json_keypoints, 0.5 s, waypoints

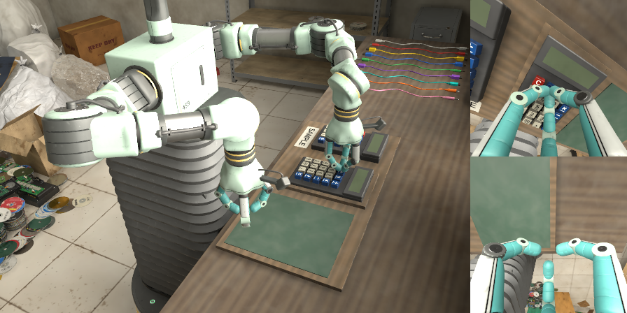R 424 -307 120, 0 0 -100, -51 -86 0, 26, tips 0 -21 132, 19 11 132, -18 10 133. L 539 19 64, 0 0 -100, 88 -47 0, 0, tips 0 9 146, 7 -2 147, -6 -2 147. Base. Camera 769 -892 744, -43 70 -57, 88 47 -8
{"right": {"points": [423.7, -307.5, 239.8, 435.7, -287.2, 119.9, 412.3, -327.1, 119.7], "thumb": [0.0, -21.4, 132.5], "index": [18.5, 10.7, 132.4], "middle": [-18.0, 10.2, 132.6]}, "left": {"points": [539.1, 18.8, 183.6, 547.8, 14.6, 63.6, 530.2, 24.0, 63.6], "thumb": [0.0, 9.4, 146.2], "index": [6.7, -2.2, 146.8], "middle": [-6.4, -2.1, 146.8]}, "base": [0.0, 0.0, 0.000]}

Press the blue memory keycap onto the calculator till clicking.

{"right": {"points": [423.3, -307.0, 240.2, 435.5, -286.6, 120.3, 411.8, -326.8, 120.1], "thumb": [0.0, -21.5, 132.4], "index": [18.6, 10.8, 132.3], "middle": [-18.1, 10.3, 132.6]}, "left": {"points": [538.9, 16.5, 179.6, 547.8, 12.2, 59.6, 530.1, 21.6, 59.6], "thumb": [0.0, -7.1, 137.0], "index": [-12.9, 8.6, 132.0], "middle": [13.8, 9.1, 132.0]}, "base": [0.0, -0.1, 0.000]}
